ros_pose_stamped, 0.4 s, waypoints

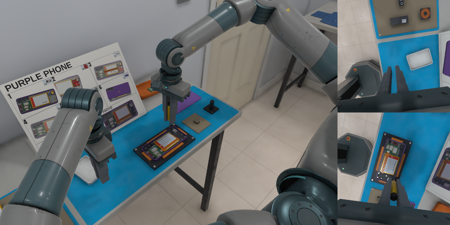R 558 59 928, 0 0 -100, 99 14 0, 14. L 513 372 940, 0 0 -100, 100 -2 0, 13. Base. Camera 83 537 1545, 53 -53 -66, -70 -71 0
right_pose: {position: {x: 0.5584, y: 0.0586, z: 0.9281}, orientation: {x: -0.654, y: -0.756, z: -0.002, w: 0.000}}
right_gripper: {position: 0.0141}
left_pose: {position: {x: 0.5130, y: 0.3720, z: 0.9401}, orientation: {x: 0.715, y: 0.699, z: 0.001, w: 0.000}}
left_gripper: {position: 0.0127}
base: {forward: 0.0000, left: 0.0000, turn_left: 0.000}

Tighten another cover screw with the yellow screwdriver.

right_pose: {position: {x: 0.5583, y: 0.0583, z: 0.9309}, orientation: {x: -0.471, y: -0.882, z: -0.001, w: -0.003}}
right_gripper: {position: 0.0001}
left_pose: {position: {x: 0.5129, y: 0.3724, z: 0.9396}, orientation: {x: 0.711, y: 0.703, z: -0.001, w: -0.002}}
base: {forward: -0.0001, left: -0.0002, turn_left: -0.001}
